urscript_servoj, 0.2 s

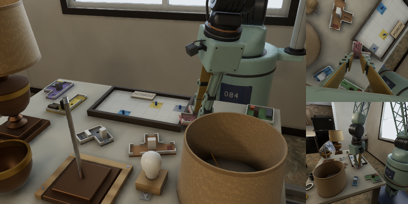R joints 2 26 138 -26 22 84, 496 -76 57, -9 -16 -98, -87 -46 16, 30. Torso joints 18. Camera 1207 38 492, -81 -31 -50, -34 94 -3
servoj([0.0419, 0.4554, 2.4138, -0.4541, 0.3922, 1.4676])
rq_move(212)
set_torso([0.018])

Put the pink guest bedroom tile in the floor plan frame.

servoj([0.0396, 0.4536, 2.4163, -0.4649, 0.3899, 1.4806])
rq_move(255)
